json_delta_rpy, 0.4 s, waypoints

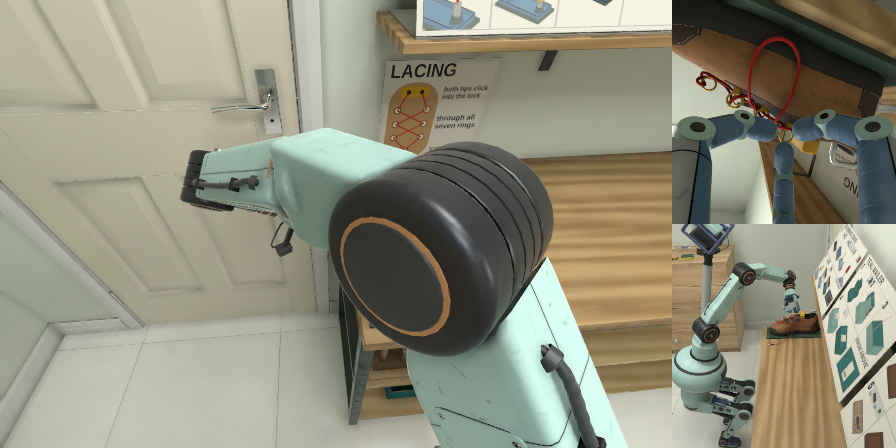R 470 130 925, 10 -88 -46, 98 1 19, 16, tips 0 -16 133, 15 8 132, -14 8 132. Base. Head -5 46. Camera 92 204 1304, 69 -6 -72, -8 -100 0

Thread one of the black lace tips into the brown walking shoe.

{"arm": {"position": {"x": 2.0, "y": 2.4, "z": -9.1}, "rotation": {"roll": -4.5, "pitch": -0.2, "yaw": -1.5}, "grip": 0.12, "thumb": {"thumb_x": 0.0, "thumb_y": -0.8, "thumb_z": 0.1}, "index": {"index_x": -0.1, "index_y": -0.1, "index_z": 0.1}, "middle": {"middle_x": -0.8, "middle_y": 0.5, "middle_z": 0.1}}, "base": {"forward": 0.1, "left": 0.0, "turn_left": 0.0}, "head": {"pan": -0.1, "tilt": 0.0}}
